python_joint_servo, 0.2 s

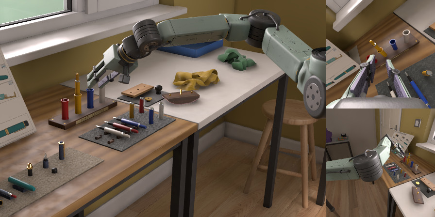R joints 45 104 -89 101 -119 67 -76, 906 47 139, 72 -4 -70, -45 -79 -41, 28. Torso joints 572. Base. Camera -15 1311 680, 45 -81 -37, -87 -49 4
arm.servo_j([0.780, 1.808, -1.554, 1.757, -2.069, 1.174, -1.331])
arm.gripper.move(0.028)
torso.move(0.572)
base.move(0.000, 0.000, 0.000)

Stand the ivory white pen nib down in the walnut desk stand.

arm.servo_j([0.809, 1.729, -1.467, 1.875, -2.125, 1.304, -0.842])
torso.move(0.571)
